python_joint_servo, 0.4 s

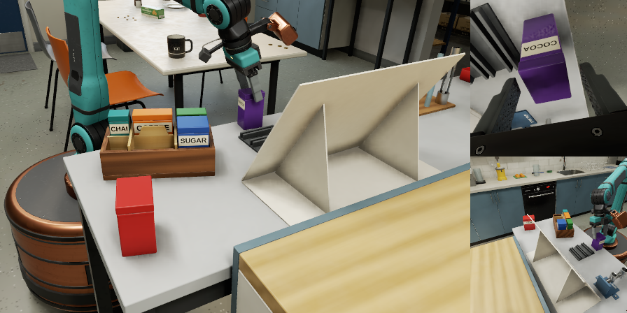R joints 18 -2 104 18 69 -67, 662 -126 948, 23 23 -95, -69 72 0, 67. Base. Camera 951 -1110 1334, -27 83 -49, 94 33 3
arm.servo_j([0.310, -0.027, 1.813, 0.311, 1.210, -1.164])
arm.gripper.move(0.067)
base.move(0.000, 0.000, 0.000)

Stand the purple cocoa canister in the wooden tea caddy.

arm.servo_j([0.308, -0.025, 1.819, 0.312, 1.198, -1.167])
arm.gripper.move(0.026)
